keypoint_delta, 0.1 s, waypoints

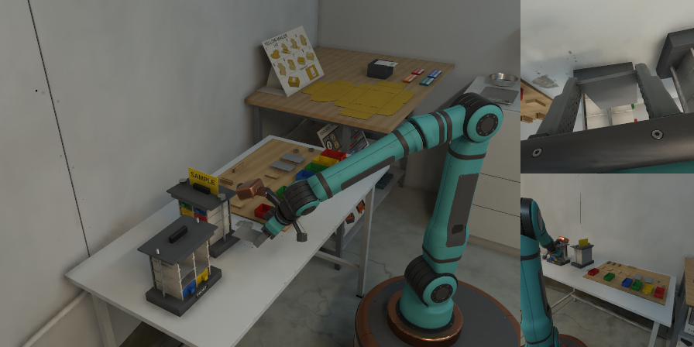R -13 929 1268, -50 82 28, -49 0 -87, 58. Base. Camera 1045, -1 48 88, 100 2 0

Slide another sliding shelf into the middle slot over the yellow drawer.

R467499406506502498506502518 B499501500
